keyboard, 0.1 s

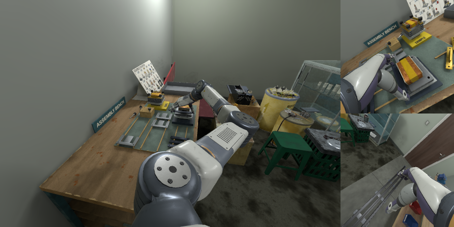R 570 282 -19, 0 100 0, 99 0 12, 96, tips 15 -12 123, 21 106 124, 4 106 125, -13 107 122, -28 104 102. L 84 455 777, 2 98 21, 96 4 -28, 96, tips 16 15 122, 23 -125 114, 3 -104 127, -14 -116 118, -38 -124 85. Base. Head 83 31. Camera 557, 0 52 85, 100 0 0

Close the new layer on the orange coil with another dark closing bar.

L> d1 f3 w1 j1
